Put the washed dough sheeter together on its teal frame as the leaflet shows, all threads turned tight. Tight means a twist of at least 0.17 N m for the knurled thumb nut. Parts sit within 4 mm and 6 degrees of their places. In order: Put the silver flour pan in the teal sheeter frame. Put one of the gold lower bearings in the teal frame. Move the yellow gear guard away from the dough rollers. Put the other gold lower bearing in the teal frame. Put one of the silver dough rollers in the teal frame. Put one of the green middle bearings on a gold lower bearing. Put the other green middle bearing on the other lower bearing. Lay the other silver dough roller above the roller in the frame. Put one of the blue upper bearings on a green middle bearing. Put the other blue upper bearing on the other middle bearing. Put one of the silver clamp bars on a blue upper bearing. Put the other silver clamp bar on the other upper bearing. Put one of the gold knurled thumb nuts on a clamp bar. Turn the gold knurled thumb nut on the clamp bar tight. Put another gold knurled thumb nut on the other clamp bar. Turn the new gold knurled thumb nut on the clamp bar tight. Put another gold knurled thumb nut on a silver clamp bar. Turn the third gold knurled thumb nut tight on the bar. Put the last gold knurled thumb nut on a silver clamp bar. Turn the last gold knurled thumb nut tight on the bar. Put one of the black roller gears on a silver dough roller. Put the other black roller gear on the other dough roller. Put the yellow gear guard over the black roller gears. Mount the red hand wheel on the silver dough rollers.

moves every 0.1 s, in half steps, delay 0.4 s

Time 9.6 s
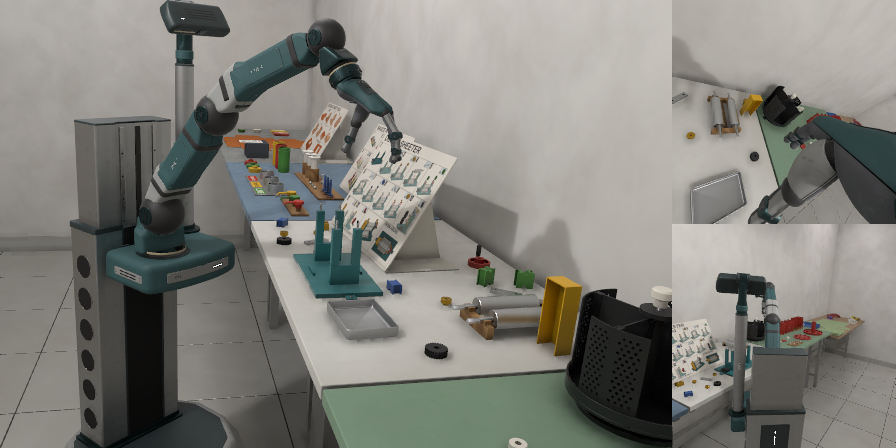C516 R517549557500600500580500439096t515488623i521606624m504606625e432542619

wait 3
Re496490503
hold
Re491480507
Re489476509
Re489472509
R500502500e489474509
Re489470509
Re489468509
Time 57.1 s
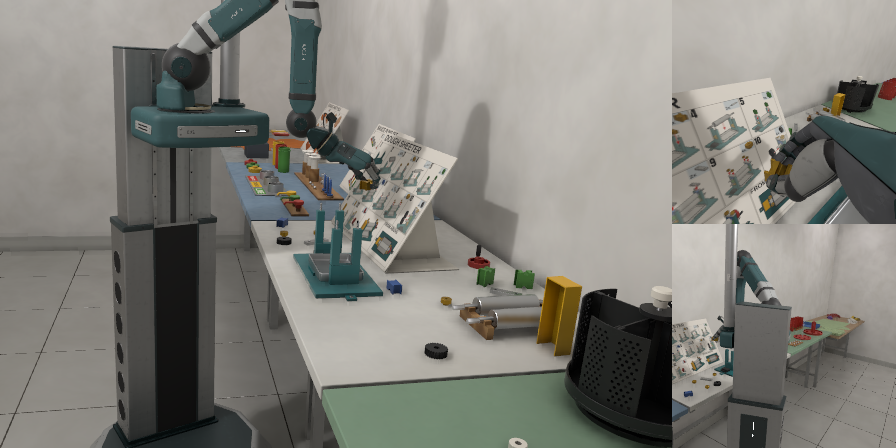C516 R521583653546575548572500431018t515528624i520561625m504562625e465458647

B457504436
B463503445
B470503457
B478502470
R500500498 B487502484
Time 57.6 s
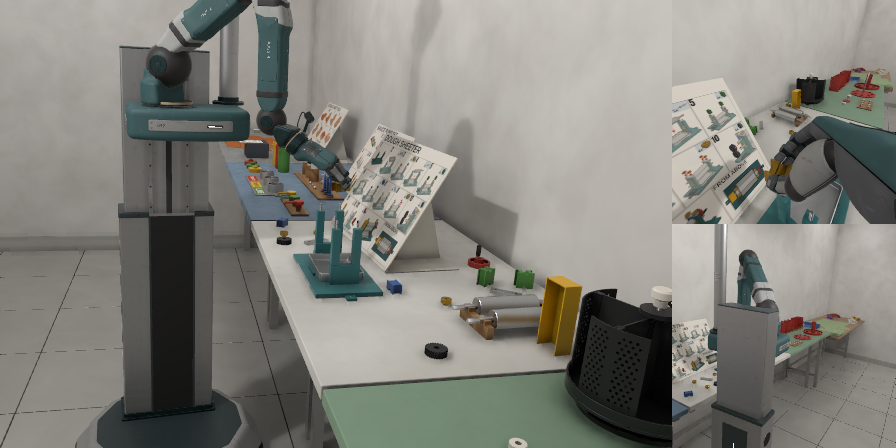C516 R503583644557575533550500414018t515528624i520561625m504562625e448458653

R502500500
R502500500
hold
hold
hold
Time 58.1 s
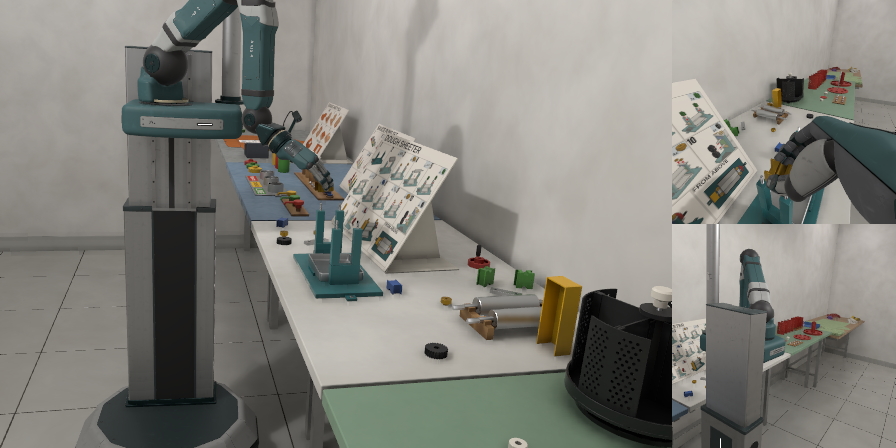C516 R496583642560575527541500409018t515528624i520561625m504562625e442458657

R508500483500502500500 B500500500
R518502464500506502500
R527504447500508502500
R530506433500510502500
R529506423500510504500
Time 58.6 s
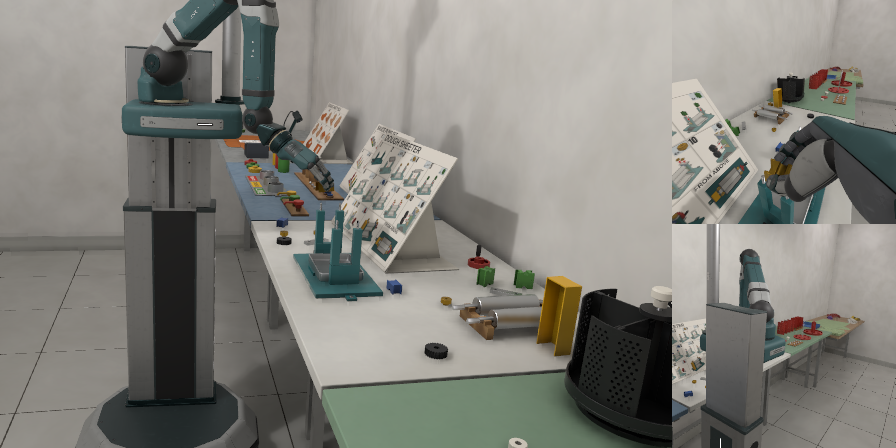C516 R497583641561575527541500409018t515528624i520561625m504562625e442458656

R528504415500512504500
R527506413500512504500
R525506412500512504500
R518506416500512502500
R513508427500510502500
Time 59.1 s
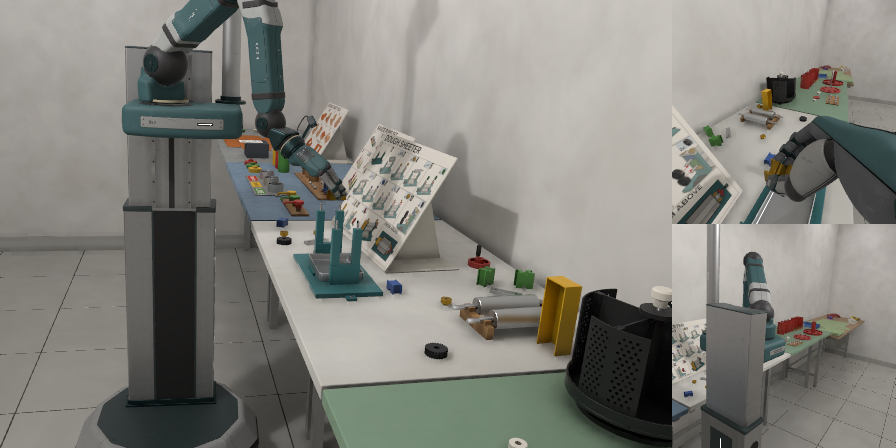C516 R506585623560577522533501405018t515528624i520561625m504562625e442461649

R506514450500506502500
R501520472
R497522488
R497522494
R498520498
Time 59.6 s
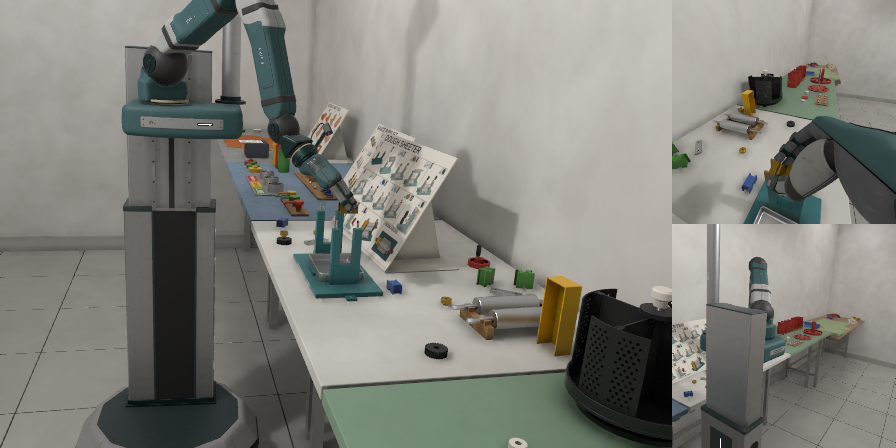C516 R511588603560578517524503403018t515528624i520561625m504562625e442467642

R498516500500500500500
R498508500
Ri500490497m500492497
hold
hold
